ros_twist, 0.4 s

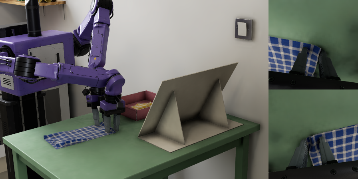R 537 2 15, -8 -2 -100, -26 -96 4, 30. L 447 25 16, 19 -9 -98, 26 96 -4, 30. Base. Camera 1769 -1172 685, -66 70 -28, 74 68 -3

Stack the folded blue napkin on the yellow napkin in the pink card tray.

right_twist: {linear: {x: 0.000, y: 0.001, z: -0.008}, angular: {x: 0.00, y: 0.00, z: 0.00}}
right_gripper: {position: 0.030}
left_twist: {linear: {x: 0.000, y: 0.000, z: -0.005}, angular: {x: 0.00, y: 0.00, z: 0.00}}
left_gripper: {position: 0.030}
cmd_vel: {linear: {x: 0.000, y: 0.000}, angular: {z: 0.000}}
